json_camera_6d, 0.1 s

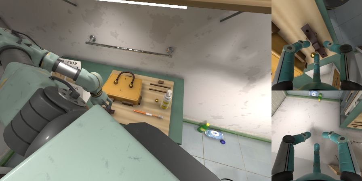R 527 112 252, 31 5 95, -76 -58 27, 38, tips 0 -27 147, 23 13 146, -23 13 146. L -200 104 724, 0 60 80, -27 77 -58, 43, tips 0 30 146, 25 -15 146, -26 -15 146. Base. Head 42 53. Camera 694, 0 -60 -80
{"right": {"position": [0.527, 0.112, 0.252], "rotation": [-0.568, 0.811, 0.144, -0.764, -0.584, 0.275], "gripper": 0.038, "thumb": [0.000, -0.027, 0.147], "index": [0.023, 0.013, 0.146], "middle": [-0.023, 0.013, 0.146]}, "left": {"position": [-0.200, 0.104, 0.724], "rotation": [0.964, 0.215, -0.160, -0.268, 0.768, -0.582], "gripper": 0.043, "thumb": [0.000, 0.030, 0.146], "index": [0.025, -0.015, 0.146], "middle": [-0.026, -0.015, 0.146]}, "base": [0.000, 0.000, 0.000], "head": [0.736, 0.924]}

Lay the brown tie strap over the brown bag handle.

{"right": {"position": [0.527, 0.112, 0.252], "rotation": [-0.568, 0.810, 0.143, -0.764, -0.584, 0.274], "gripper": 0.038, "thumb": [0.000, -0.028, 0.147], "index": [0.023, 0.013, 0.147], "middle": [-0.023, 0.014, 0.147]}, "left": {"position": [-0.200, 0.111, 0.733], "rotation": [0.965, 0.212, -0.157, -0.264, 0.770, -0.582], "gripper": 0.044, "thumb": [0.000, 0.030, 0.146], "index": [0.025, -0.015, 0.147], "middle": [-0.026, -0.015, 0.146]}, "base": [0.000, 0.000, 0.000], "head": [0.734, 0.924]}
